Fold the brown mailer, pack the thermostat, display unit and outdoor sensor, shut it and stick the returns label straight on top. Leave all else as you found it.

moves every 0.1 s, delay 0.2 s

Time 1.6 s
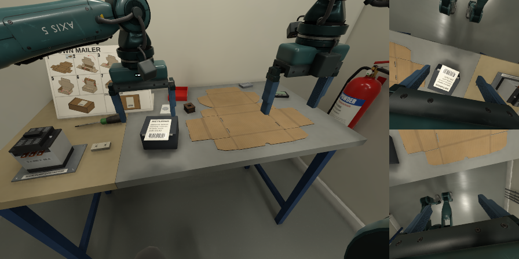C538 R554547329500600501597500524110e609495278 L473557336500600500403500477110e417515286 E487538

hold
E491497
E467489
E433477
E400466
E375458
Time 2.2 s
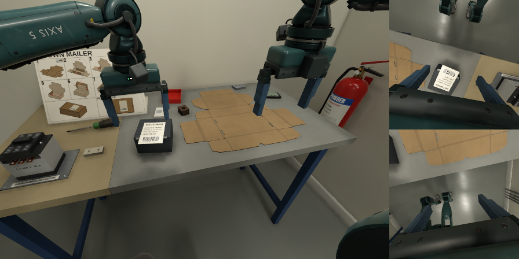C537 R547547332500600501595500530110e605495285 L465558334500600500405500470110e414515280 E483537

E365454
E369456
E389462
E423474
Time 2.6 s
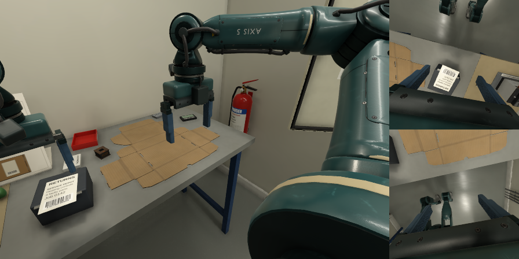C527 R490552340500600501568500573110e564499327 L418562301500600500431500427110e399519230 E453527

hold
hold
hold
hold
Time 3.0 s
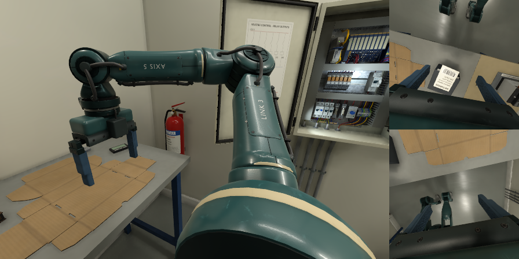C521 R455554331500600501542500591110e529502341 L399565271500600500457500410110e403522197 E435520

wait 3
E507502
E528509
E560520
E595532
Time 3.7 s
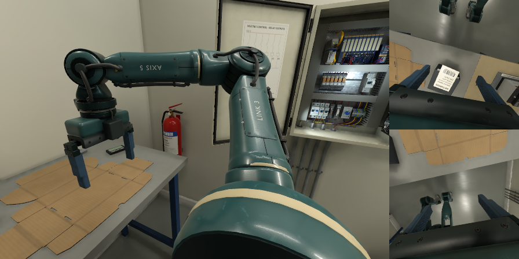C520 R454554330500600501541500591110e528502341 L398565270500600500458500409110e403522196 E435520

E623542
E641548
E645549
E636546
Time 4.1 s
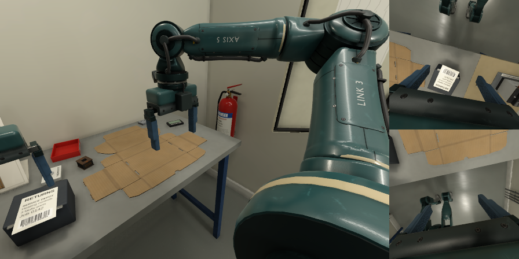C527 R489552340500600501568500573110e563499327 L417562301500600500432500427110e399519229 E453526

E615539
E583528
hold
hold
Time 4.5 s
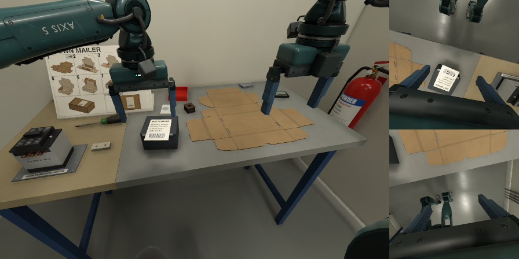C538 R554547329500600501597500524110e609495278 L473557336500600500403500477110e417515287 E487538

hold
hold
hold
hold
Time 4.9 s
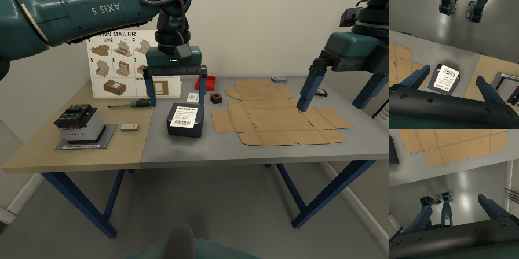C541 R570546320500600501600500508110e616493260 L491556340500600500400500493110e428513300 E496541

hold
R500499500 L500499500
R500494500e500494500 L500494500e500494500
R500485500e500485500 L500486500e500485500
R500478500e500478500 L500478500e500478500
R500474500e499476500 L500473500e501476500
R500473500e499477499 L500473500e501476499
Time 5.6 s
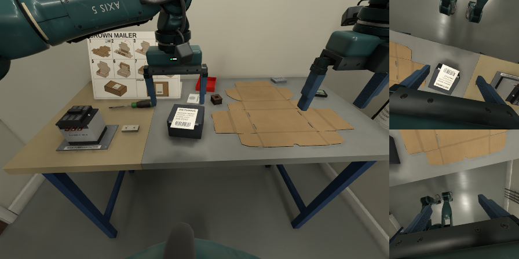C541 R570545320500600501600500507110e616493260 L491556340500600500400500493110e428513300 E496541

R500477500e500479500 L500477500e501478500
R500479500e500479500 L500479500e500479500
R500480500e500479500 L500479500e500479500
R500480500e500479500 L500480500e500480500
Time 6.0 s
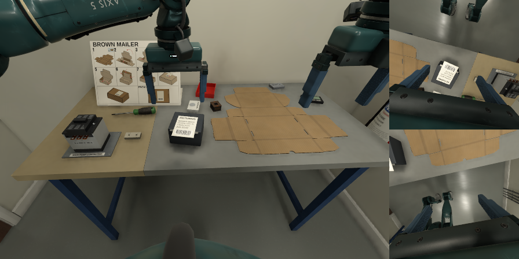C541 R570544320500600501600500507110e616492260 L491554340500600500400500493110e429511300 E496541

R500484500e501480500 L500484500e499481501
R500491500e501486501 L500491500e499487501
hold
hold
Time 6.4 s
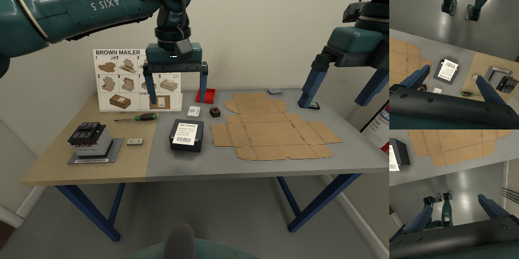C541 R570545320500600501600500508110e616493260 L491555340500600500400500493110e428513300 E496541

hold
hold
R503499500500502501460 L500500502501498499460
R516499499501510505460 L501503510504489494460
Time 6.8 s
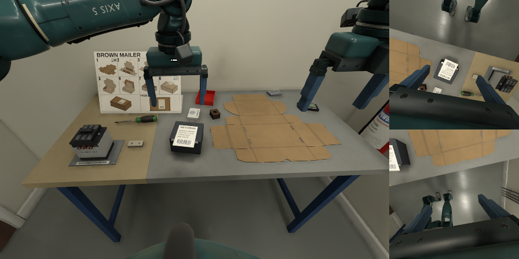C541 R570546320500600500600500507110e616493260 L491556340500600500400500493110e428513300 E496541

R531501498502520511460 L502508521508478488460
R542509496501528517460 L503512531512471483500
R546517495499533522460 L502514539515467480500
R535524496496530522460 L504515537516471480500
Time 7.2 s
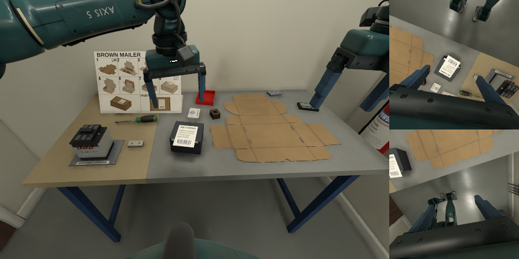C541 R577546319493600503599507493090e622499255 L491558344508599507403509478110e425515300 E496541

R518528498493524520460 L509513530517479481460
R507530500492519519460 L513512525517485483460
R504530501492517518460e501582507 L514511523517487483460
R493536506491515520460e494574509 L513511519513484479460
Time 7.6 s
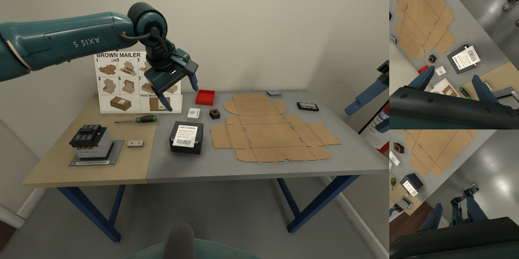C541 R591555318464593507581535453054e634528247 L493564359527590535426543448085e416521299 E496541

R476545514490511522464e492548506 L509510514508479472460
R470546522494503516500e492529511 L497510510499474471460
R474540528503493507500 L483512508489472476460
R477535532510486500500 L475513508482470479460
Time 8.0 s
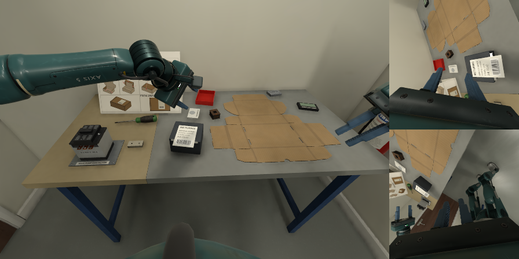C541 R587571321439579505556548432018e633556250 L498568367540570559458571444049e411529298 E496541

R469534535513482497500 L470516507478466479500
R458532538514478495500 L466517506477461477500e490511495
R450526538515475493500 L463518505477458476500e489510494
R445520536515475491500 L463519503477457475500e489510494
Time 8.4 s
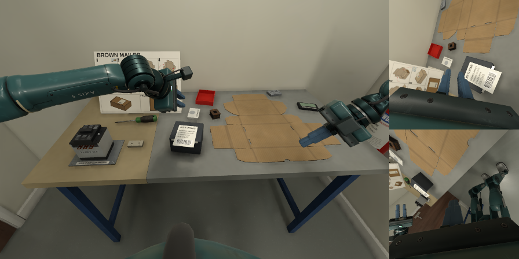C541 R578585332435576502562555444000e626569263 L491573370537569562504565424018e406536297 E496541

R443513535512483491500 L464519501478456476500
R442507536507493492500 L464517500480455477500
R443503539499512495500 L465517499481454478500
R443500543492530499500 L465517498482454479500
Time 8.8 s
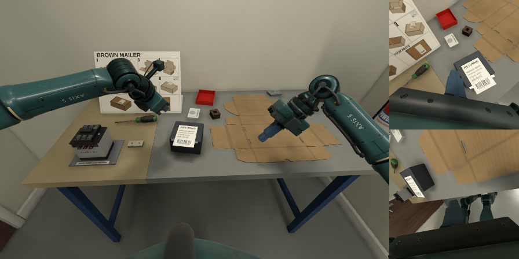C541 R553596349444583496582554482000e608576285 L474582372526579555574520436000e401541294 E496541

R443497544489539502500 L470515497485460482500
R443495543489541502500 L476511497488468486500
R442491541490542503500 L487506498493481492500
R442489538492541504500e449491519 L495502499
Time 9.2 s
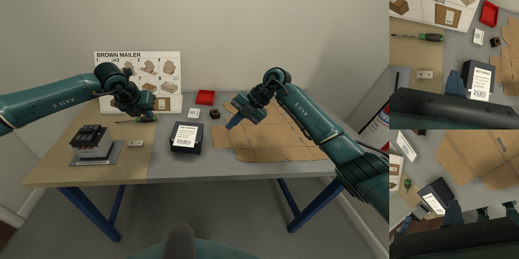C541 R529596366448585506574548453000e589575299 L460589371518586548598483493000e397545291 E496541

R450488531494535505500e454491514 L500500500500499500500
R460488524497528505500
R478492514499517503500
hold
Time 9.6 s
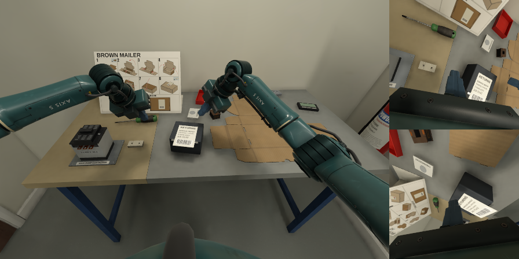C541 R507593380452585522539543419000e568570308 L456590370516587546596476511000e396546290 E496541

R501500501500502501500
hold
hold
hold
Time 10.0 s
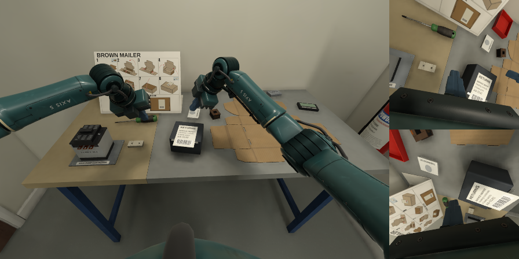C541 R499590385455584530521543412000e563569309 L456590371516587546597476511000e397546290 E496541

B500498499
B501494497
B502489495
B502484493
B502479491
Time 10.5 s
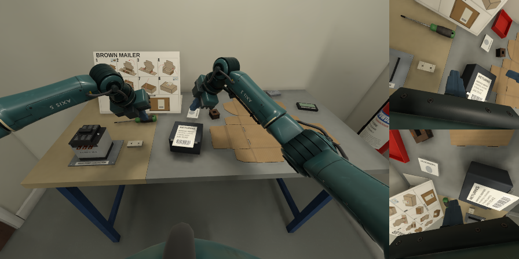C541 R499590385454584530520543412000e564569309 L456590371517587546596476511000e397546290 E496541

B503475490
B504471488
B504468487
B504466485
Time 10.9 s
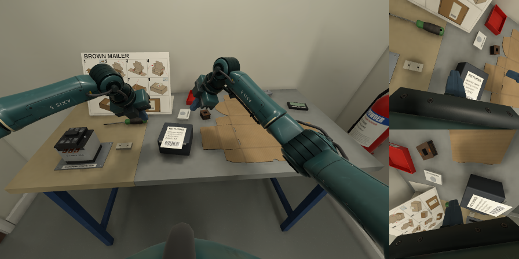C541 R499590385454584530520543412000e564569309 L456590371516587546597476511000e397546290 E496541

B504464484
B504462484
L500500500 B505462484
B505462484
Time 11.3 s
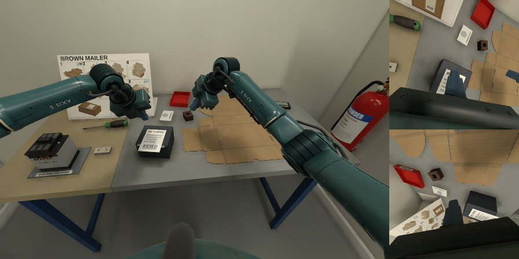C541 R499590385454584530520543412000e564569309 L456590371516587546597476511000e397546290 E496541

B505462484
B504463484
R500500500 B504466485
B504469486
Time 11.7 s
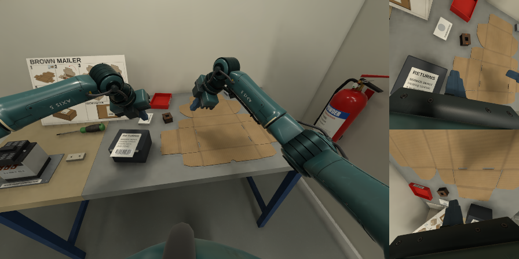C541 R499590385454584530520543412000e564569309 L456590370516587546597476511000e397546290 E496541

B504471488
B503475489
B502479491
B502483493
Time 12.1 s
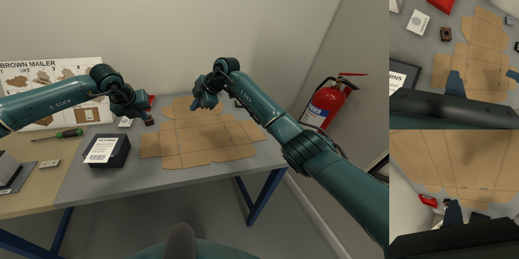C541 R499590385454584530520543412000e563569309 L456590370516587546597476511000e397546290 E496541

B502488495
B501493497
hold
hold
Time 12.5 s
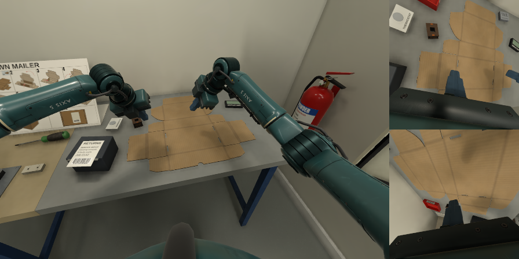C541 R499590385454584530520543412000e563569309 L456590370516587546597476511000e396546290 E496541

hold
hold
hold
hold
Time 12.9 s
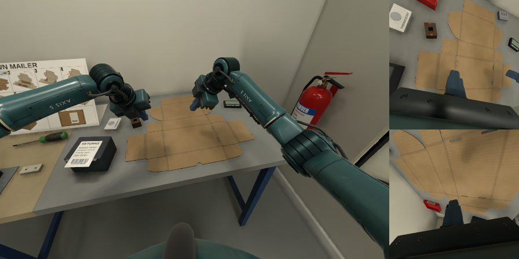C541 R499590385454584530520543412000e564569309 L456590370516587546597476511000e397546290 E496541

R500509500 L500509500
R500518500 L500519500
R500529500 L500530501
R500534501 L499535501
R500539500 L499539501
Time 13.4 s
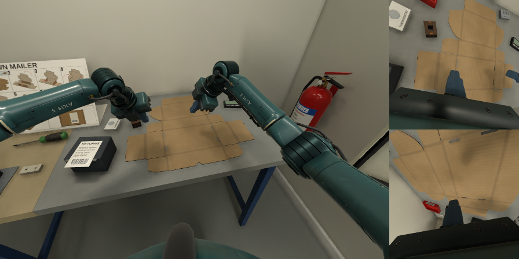C541 R499594385454584530520543412000e564570308 L456594371516587546597476511000e397548290 E496541

R499538500 L499539501
R499538500 L500539501
R499537501500501500500 L500537501
R497530501 L501530503
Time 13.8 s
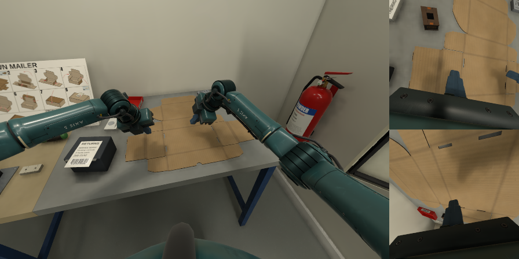C541 R499609385454584530520543412000e563576306 L456610371516587546597476511000e398555289 E496541

R496521502 L501522504
R496512502 L501514503
R498508502 L501509502
R498506501 L500510501
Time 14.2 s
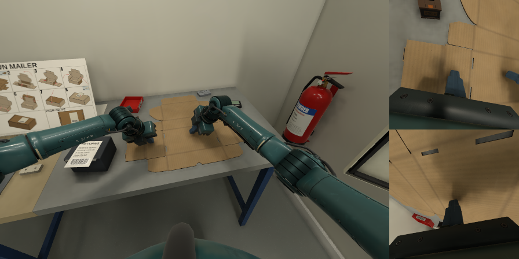C541 R498622386454584530520543412000e561579304 L456623372516587546596476511000e401561290 E496541

hold
hold
R504505493498500499500e504507496 L506509493498500501500
R510505483496500499500e514513491 L513509483
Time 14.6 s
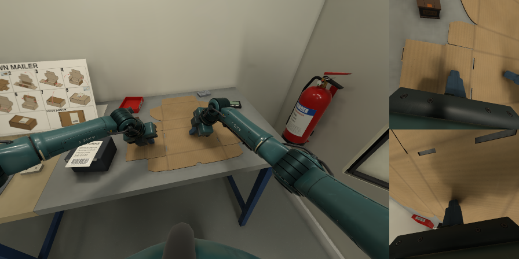C541 R497623387455584531520543412000e560579305 L456623373516587547597476511000e401562291 E496541

R519506471494500499500 L521509470497499502500
R525507464493500499500 L527509461496499502500e501501501
R527507461493499498500 L529509458495499502500
R527507460492499498500 L529509458495499502500
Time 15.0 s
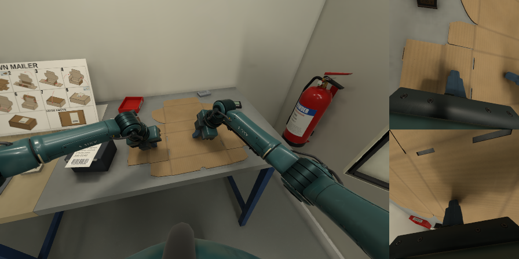C541 R503623379455585528520540410000e566584302 L461623366513588546597479512000e401562290 E496541

R527507460492500498500 L529509458495499502500
R527507460492500498500 L528509458495499502500
R527507459492500497500 L528508458495499502500
R526507460492500497500e526507478 L528508458495499502500
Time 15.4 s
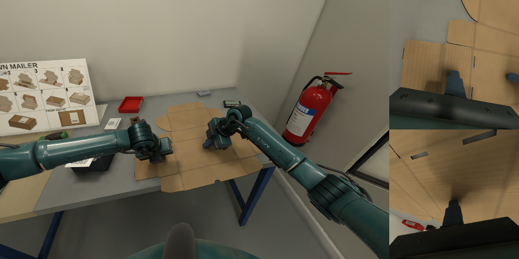C541 R513623363456587521520533408000e580589294 L472623350509589544597483515000e402562291 E496541

R522507468493499498500 L523508465
R515507477494499499500 L516508475496500500500
R508506487 L509508486
R504506493
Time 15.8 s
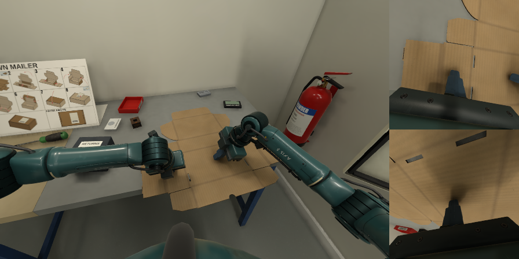C541 R522623351458589515521526406000e591591286 L481623338505590542598487517000e407565293 E496541

hold
L502507496
L502505495
R501506497494499498500 L504496490
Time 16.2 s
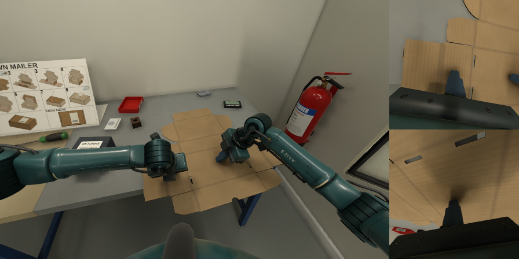C541 R524624348458590513521524405000e593592284 L483623335505591541598487517000e408565293 E496541

R501508498488498496500 L508487483498500500500
R501510499483497495500 L518484472498498502500e516495510
R501511499480496494500 L528489462498496504500e531500515
R501511499482496495500 L534496457498495505500e543507515
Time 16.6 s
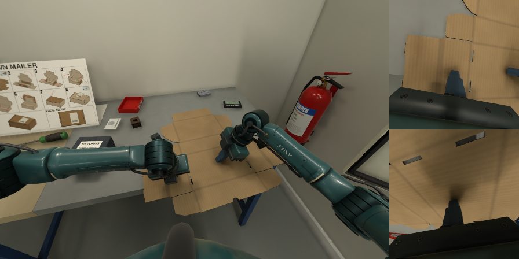C541 R524624348459591506523516404000e591590287 L484621331505592540598487517000e408565293 E496541

R501512499487497496500 L536500456498495505500
R501512499493498497500 L537502455498495505500e555506512
L535506458499496505500e558494512
L529522468499497504500e549495507
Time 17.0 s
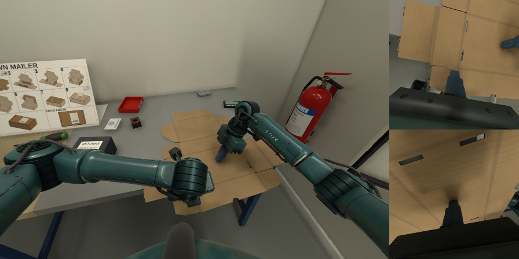C541 R524624348465592481528491404000e583586295 L500618311496593537597495524000e425567300 E496541

L521538480499498503500e535509498
L510543500e514516494
L501536516e499512495
L497507519e492498501
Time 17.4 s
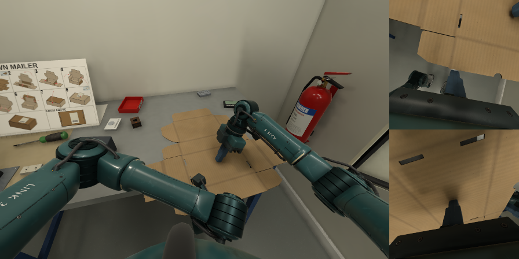C541 R524624348466592481529491405000e582585296 L511629299489592536596500528000e445568302 E496541

L497478514
L497461513
L496459517
L494463525501500500500
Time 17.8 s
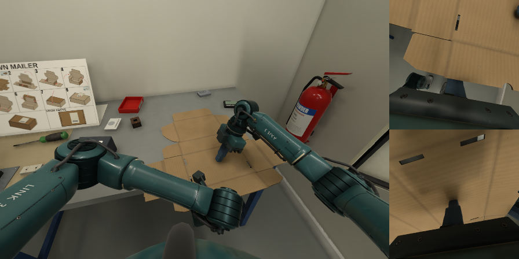C541 R524624348466592481529491405000e582585296 L510629305489593536596500528000e444568302 E496541

L491469533502500501500
L489480539505500502500
L488490542508500502500
L489498537509500503500
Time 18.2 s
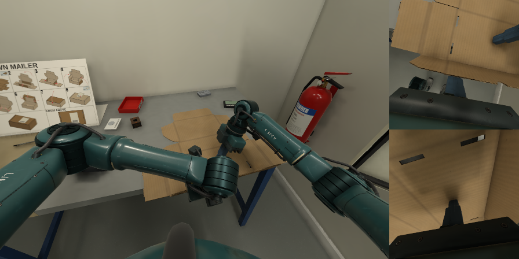C541 R524624348466592481529491405000e582585296 L507615315489592538596500528000e440560304 E496541

R501512496 L492502527508500502500
L496503515
hold
hold
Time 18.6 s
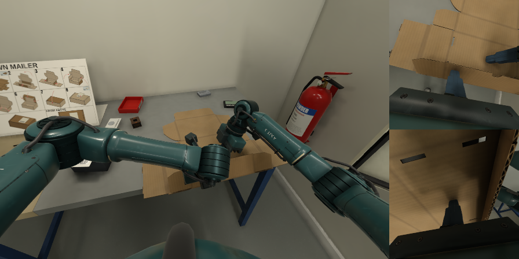C541 R524624349466592482529492405000e582585296 L504614326486588546596500528000e437556305 E496541

L499500503
L499500502500500500500
L499497495495501497500
L497492486488503493500
L492484475483505486500
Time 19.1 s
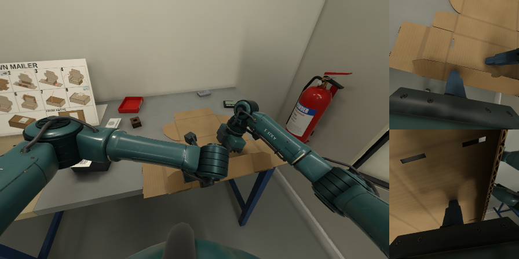C541 R524624349466592482529492405000e582585296 L503614327487587547596500528000e436556305 E496541

R501511496498500499540 L486476471482506480540
R502505494501501499540 L474475486488504475540
R502500492505502500540 L463479508496500472540
R504496488506503501540 L458485527503497473535e422504451
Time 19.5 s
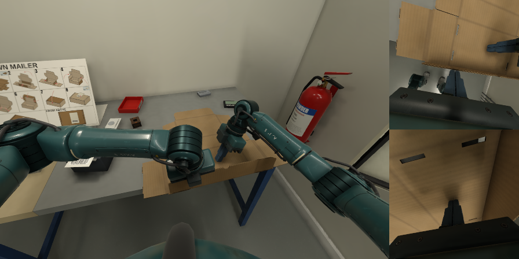C541 R524623348466592481529491405006e582585296 L499606317511596526596483523005e422556302 E496541

R505493481505502502540 L459489536509496476500
R505497483503501501533 L462494541513495481500
R503505490 L464499545515493484500
R501509497500500500500 L466501547516493486500
